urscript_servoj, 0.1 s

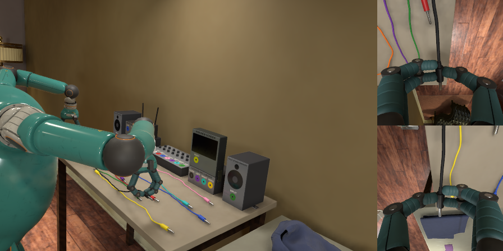R joints 50 85 -42 128 85 -95 55, 337 -344 99, 0 -13 -99, 100 0 0, 5, tips 0 -11 128, 12 11 130, -12 12 130. L joints 69 101 -67 118 93 -83 34, 345 436 122, -3 14 -99, -100 3 3, 6, tips 0 11 129, 12 -11 130, -12 -11 130. Torso joints 486. Base. Camera -163 -1082 554, 66 72 -22, 75 -65 9
servoj([0.8772, 1.4816, -0.7285, 2.2345, 1.4837, -1.6588, 0.9604]) # right
rq_move(244) # right
set_thumb([0.000, -0.011, 0.128]) # right
set_index([0.012, 0.011, 0.130]) # right
set_middle([-0.012, 0.012, 0.130]) # right
servoj([1.1966, 1.7568, -1.1623, 2.0668, 1.6318, -1.4534, 0.5916]) # left
rq_move(244) # left
set_thumb([0.000, 0.011, 0.129]) # left
set_index([0.012, -0.011, 0.130]) # left
set_middle([-0.012, -0.011, 0.130]) # left
set_torso([0.486])
set_base([0.000, 0.000, 0.0000])

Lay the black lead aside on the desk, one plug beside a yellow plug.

servoj([0.8460, 1.4689, -0.7820, 2.2312, 1.4132, -1.5980, 0.9648]) # right
rq_move(255) # right
set_thumb([0.000, 0.004, 0.118]) # right
set_index([0.012, -0.002, 0.122]) # right
set_middle([-0.012, -0.003, 0.122]) # right
servoj([1.1407, 1.7979, -1.1893, 2.0722, 1.5945, -1.3732, 0.5634]) # left
rq_move(255) # left
set_thumb([0.000, -0.005, 0.117]) # left
set_index([0.012, 0.002, 0.122]) # left
set_middle([-0.012, 0.003, 0.122]) # left
set_torso([0.484])
